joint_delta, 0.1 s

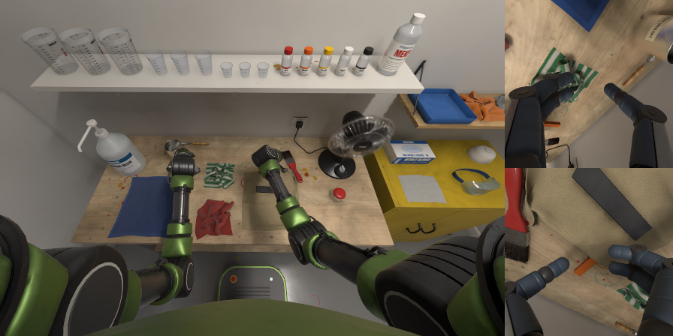R joints -21 17 77 -40 -73 -108, 607 -94 1001, 9 0 -100, -71 70 -6, 47, tips 0 -32 130, 12 31 131, -12 31 130. L joints 4 1 102 -21 -48 -144, 600 285 1061, 34 0 -94, 81 50 30, 40, tips 0 29 145, 12 -28 146, -12 -28 146. Torso joints 845. Base. Head 0 58. Camera 103 0 1836, 53 0 -85, 0 -100 0

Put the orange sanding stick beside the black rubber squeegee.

R500499502500499500499t500501500i500500500m500500500 L500499502500500500499t500500500i500499500m500500500 B506508500
